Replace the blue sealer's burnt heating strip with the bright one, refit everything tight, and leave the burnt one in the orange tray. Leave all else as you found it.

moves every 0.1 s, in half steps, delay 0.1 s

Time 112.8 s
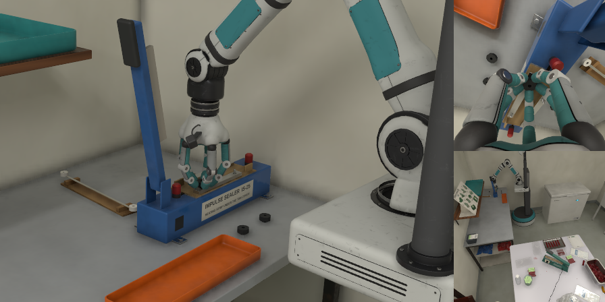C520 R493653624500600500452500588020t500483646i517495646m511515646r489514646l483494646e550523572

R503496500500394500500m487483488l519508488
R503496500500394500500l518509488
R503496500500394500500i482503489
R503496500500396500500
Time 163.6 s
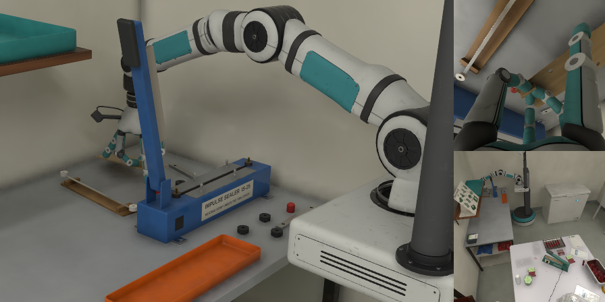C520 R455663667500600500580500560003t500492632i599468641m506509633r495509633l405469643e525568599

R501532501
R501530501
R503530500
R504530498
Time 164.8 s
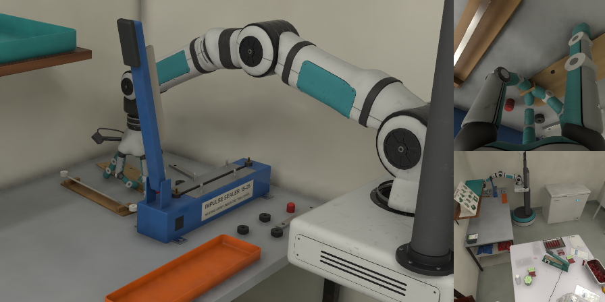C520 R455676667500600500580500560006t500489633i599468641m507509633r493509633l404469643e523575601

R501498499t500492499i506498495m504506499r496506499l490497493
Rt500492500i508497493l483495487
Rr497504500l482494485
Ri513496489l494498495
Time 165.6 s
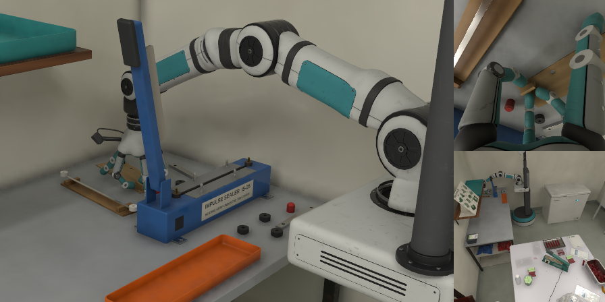C520 R455676667500600500580500560022t500480633i609465633m511515633r489516633l392465634e523575601

Ri502499498
Rl498499498
Ri504499496
R503498500
hold
R504498501i502499498l496499496
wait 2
Ri504499496
R501494499t500499500m501501500r499501500
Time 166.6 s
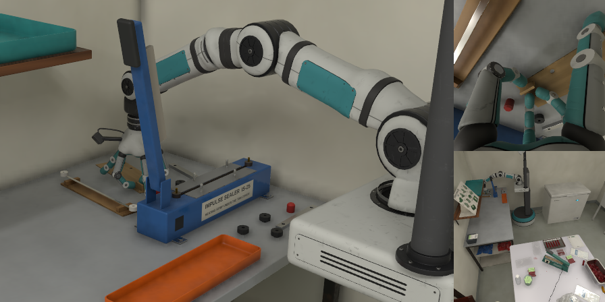C520 R455676667500600500580500560023t500480633i609464633m511515633r489516633l391465633e523575601

R501466499500496500500t500497500m502503500r498503500
R506434500500492500500t500497500
R521406500501480501500r498502500
R541394502500470500500
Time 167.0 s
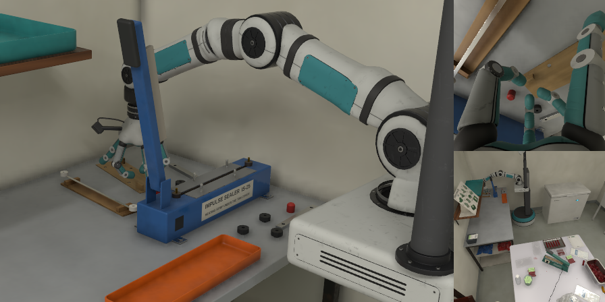C520 R456667667500600500577500564028t500478633i609464632m513518633r487518633l392465633e524571600

R570402503500464500500
R595424504500462500500
R614450504500462500500
R621470505499462499500
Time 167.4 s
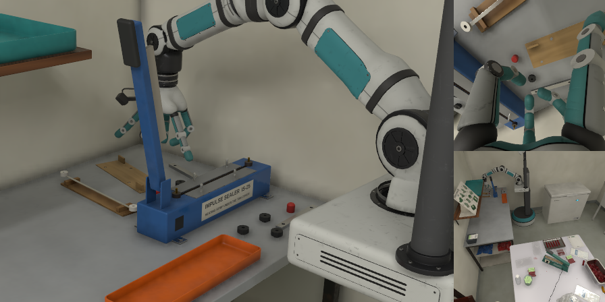C520 R472648668499600501557500582029t500477633i609464632m513518633r486519633l392465633e534551597

R625488506500462497500
R627496508500462497500
R626502505499462499500
R624504505500464500500
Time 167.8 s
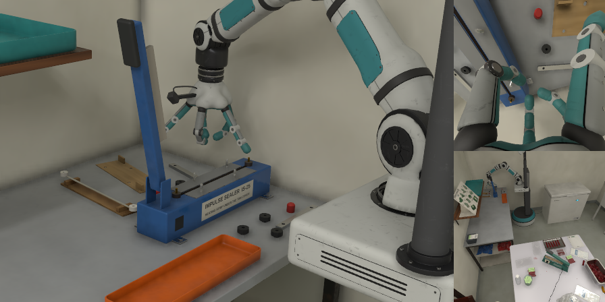C520 R499646669500600500532500595029t500477633i609464632m513518633r486519633l392465633e548538594

R608514505500468500500
R585520503501472499500
R550516501500482497500
hold
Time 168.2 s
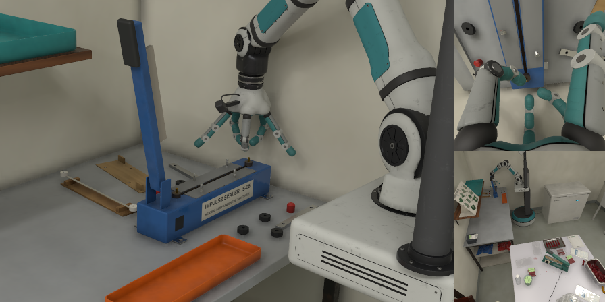C520 R520650670499600500510500600029t500477633i609464632m513518633r486519633l392465633e558532593

hold
R501498499
R501502499
R501520499
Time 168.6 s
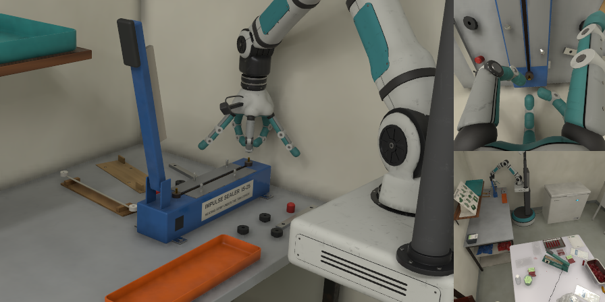C520 R520650670500600500509500600029t500477633i609464632m513518633r486519633l392465633e558532593

R500542497
R500550497
R500540497
R503522497
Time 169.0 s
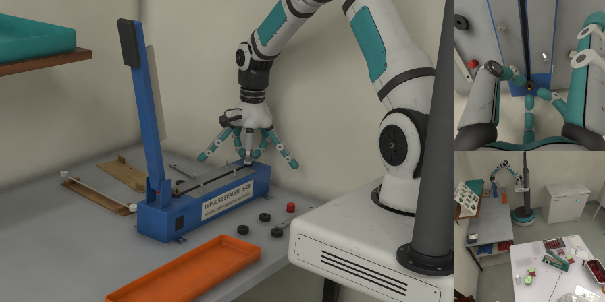C520 R520659670500600500509500600029t500477633i609464632m513518633r486519633l392465633e557535596

hold
R501500499
Rt500501501m499499500r501499500
Rt500504501m497496500r503496500
Rt500504501
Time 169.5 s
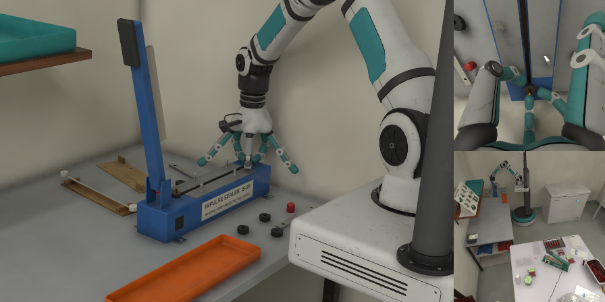C520 R520660670500600500509500600028t500479632i609464632m513518633r487518633l392465633e556536597

Rt500504501m497496500r503496500
Rt500504501m497496500r503496500
Rt500504501m497496500r503496500
Rt500505500m497495500r503496500
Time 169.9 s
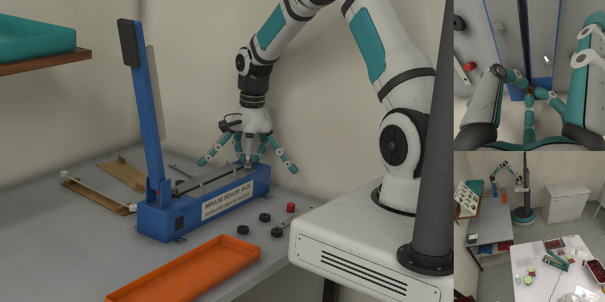C520 R520660670500600500509500600016t500485632i609464632m509513633r490514633l392465633e556536597

Rt500503498i503499497m498497497r502497497
Rt500511490i501500499m493490490r507490490l498499498
Rt500519481i498501502m488484481r512484482l501500501
Rt500521480i495502504m487483481r513483481l504501503
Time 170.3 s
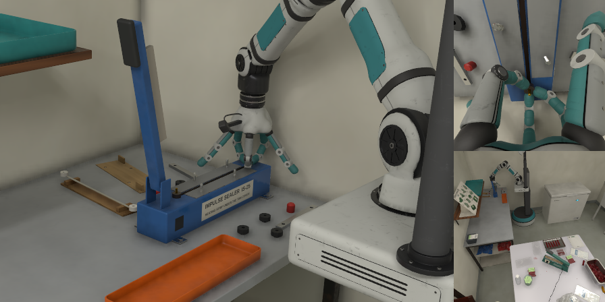C520 R520661670500600500509500600013t500486632i609465633m509512632r491512632l392465633e556536597

Ri494502504l505502504
Ri495502504l505502504
Rt500520480i494502504l506502504
Ri493502504
hold
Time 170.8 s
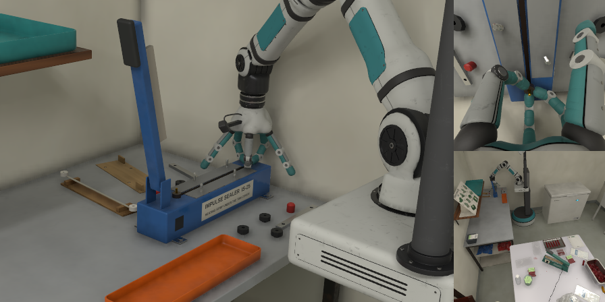C520 R520661670500600500509500600013t500487632i601468639m509512632r491513632l399468639e556536597

Ri495501503l505501503
R503498500499502501500i494502503l505501503
R503496500497504503500
R501494499499504501500
R501490499i497501501l502501501
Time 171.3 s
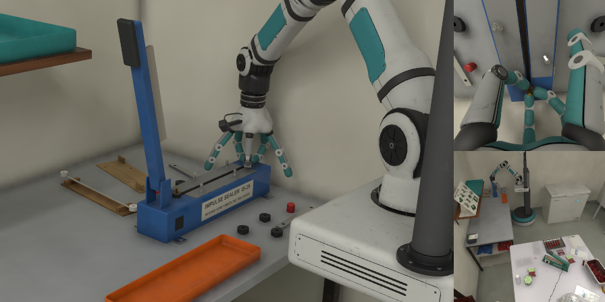C520 R520660670499600499511501599013t500487632i592470644m509512632r491513632l405469643e557536598

R501486499
R501484499
R501482499r513483482l502501501
R501480499
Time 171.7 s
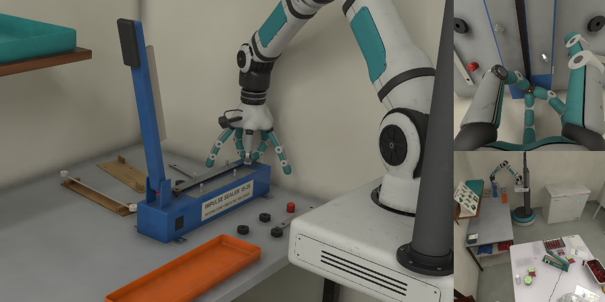C520 R520658670499600499511501599013t500487632i589471645m509512632r491513632l407470644e557535597

R503478500
R503478500
R501476499
R501474499
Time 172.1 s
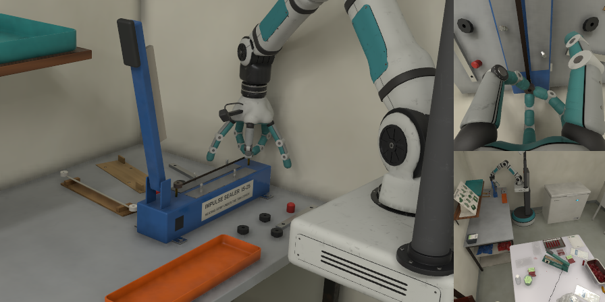C520 R520654670499600499511501599013t500487632i589471645m509512632r491513632l409470644e558534595

R501480499
hold
hold
hold
